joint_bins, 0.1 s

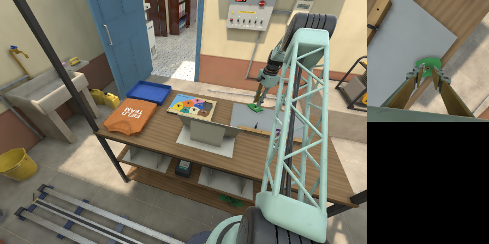R joints 40 65 61 1 55 56, 807 -646 75, -1 2 -100, 99 -11 -1, 32. Torso joints 224. Base. Camera 57 185 826, 67 -21 -71, -30 -95 0

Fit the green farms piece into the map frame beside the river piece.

128 128 127 128 128 128 46 128 128 128 128
